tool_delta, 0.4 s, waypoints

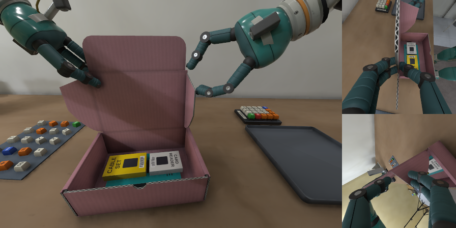R 55 55 275, -78 56 27, 37 77 -52, 38, tips 0 -25 143, 12 27 145, -12 33 146. L -164 67 280, 64 76 7, 10 0 -99, 0, tips 0 7 145, 12 -8 146, -12 -7 146. Base. Head 0 28. Camera 274, 0 47 88, 100 0 0

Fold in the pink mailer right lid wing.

R507502497520492520518t500489503i500508501m500503501 L501499500500500500501t500480489i500515492m500515493 B500500500 E503499
